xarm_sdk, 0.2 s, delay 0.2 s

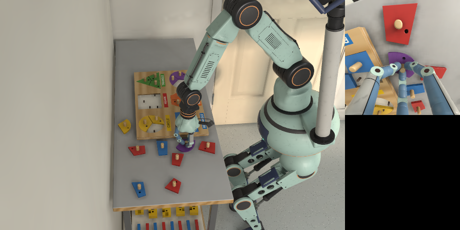R 378 100 775, 0 0 -100, 70 71 0, 9, tips 0 -12 148, 11 7 148, -11 6 148. Base. Camera 549 1224 1952, -7 -74 -67, -100 9 1
arm.set_servo_cartesian([378.0, 99.9, 775.2, 180.0, 0.2, 135.5])
arm.set_gripper_position(56)
arm.move_thumb(0.0, -12.4, 147.9)
arm.move_index(11.2, 6.5, 147.8)
arm.move_middle(-11.0, 6.3, 148.1)
base.move(0.0, 0.0, 0.0)

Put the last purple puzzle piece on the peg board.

arm.set_servo_cartesian([378.2, 100.0, 781.3, 180.0, 0.2, 135.5])
arm.set_gripper_position(0)
arm.move_thumb(0.0, -7.5, 143.8)
arm.move_index(4.4, 2.6, 142.8)
arm.move_middle(-3.0, 1.3, 142.1)
base.move(0.1, -0.1, 0.0)
